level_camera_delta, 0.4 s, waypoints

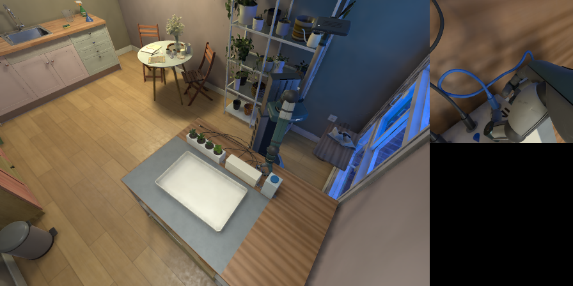R 365 1273 758, -66 75 -2, 67 57 -47, 17, tips 17 24 107, 17 70 107, 6 43 74. Base. Camera 2159, 1 77 63, 100 -2 0

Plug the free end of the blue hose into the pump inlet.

R429441597488536500501t499500500i500500500m500500500 B500500500
